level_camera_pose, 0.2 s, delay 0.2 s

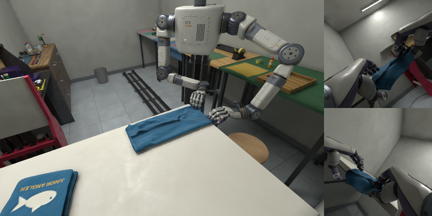R 194 552 759, -32 57 -76, -22 -82 -52, 13, tips 15 32 124, 21 60 126, 4 61 125, -12 60 122, -28 63 110. L 258 566 659, -80 57 -15, 56 82 11, 67, tips 15 -6 124, 21 -88 125, 4 -88 125, -13 -88 121, -27 -90 109. Base. Camera 1362, -3 58 81, 100 5 0
R548638440468557424478418448013t500500500i500500500m500500500r500500500l500500500 L564642415420557485556582511067t500500500i500500500m500500500r500500500l500500500 B500500500

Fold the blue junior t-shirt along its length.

R548638439468557424478418447000t500506500i500491500m500492500r500492500l500491500 L566642414420557485556582511067l500499500
